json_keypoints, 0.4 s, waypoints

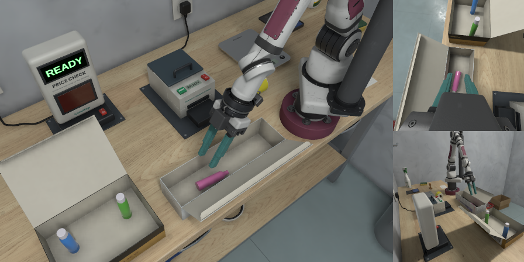R 274 275 133, 32 32 -89, 71 -71 0, 30. Camera 235 715 791, 9 -61 -79, -99 -15 0
{"arm": {"points": [234.6, 236.8, 240.1, 255.9, 292.9, 133.3, 291.3, 257.7, 133.5]}}

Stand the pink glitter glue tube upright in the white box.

{"arm": {"points": [202.0, 208.7, 213.0, 219.6, 262.4, 104.3, 255.4, 227.5, 104.3]}}
